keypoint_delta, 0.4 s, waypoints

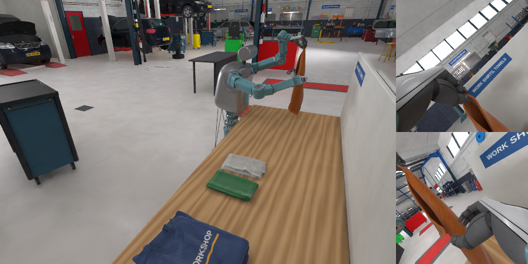R 812 457 1825, -4 25 97, 100 -1 4, 36, tips 15 22 124, 21 72 125, 4 72 125. L 866 227 1937, 47 77 -43, -56 64 52, 0, tips 16 -41 125, 21 -49 125, 8 -50 125. Base. Camera 1623, -1 45 89, 100 3 0

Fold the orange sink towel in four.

R504500522494500499506500500t500497500i500503500m500503500 L500500501500500498499500498t505459478i496526486m497511494 B500499500
